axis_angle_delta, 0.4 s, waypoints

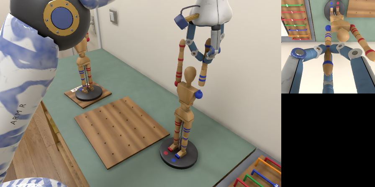R 617 4 414, 14 -1 -99, 50 86 6, 8, tips 0 -12 146, 10 6 146, -10 6 145. Base. Camera 204 -283 624, 48 67 -56, 81 -59 -1

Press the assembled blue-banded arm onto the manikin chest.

position: -0.2 0.1 -1.4; gripper: 0.9; thumb: 0.0 1.9 -1.1; index: -2.2 -1.7 -1.8; middle: 2.4 -1.3 -1.7
base: 0.0 0.0 0.0
